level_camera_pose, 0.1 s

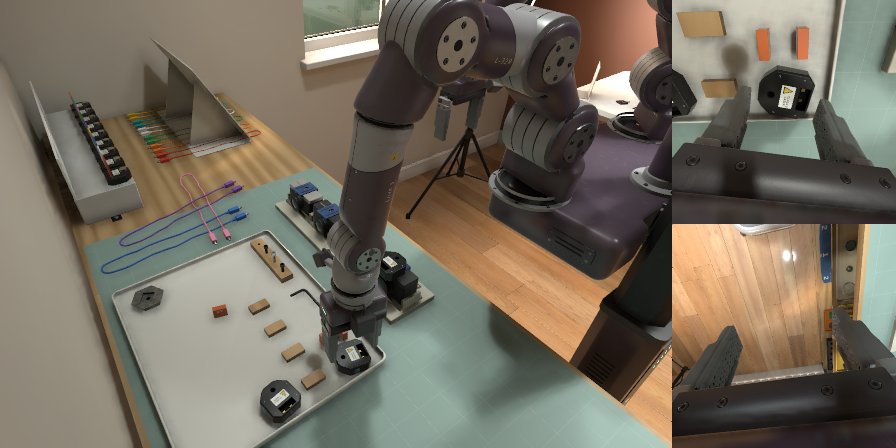R 281 436 916, 0 100 0, -82 0 -57, 94. L 27 605 439, 0 100 0, 92 1 39, 66. Base. Camera 657, 0 62 79, 100 0 0
R570609479500600500418500443094 L507651360500600500592501539066 B500500500

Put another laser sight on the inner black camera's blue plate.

L507652360
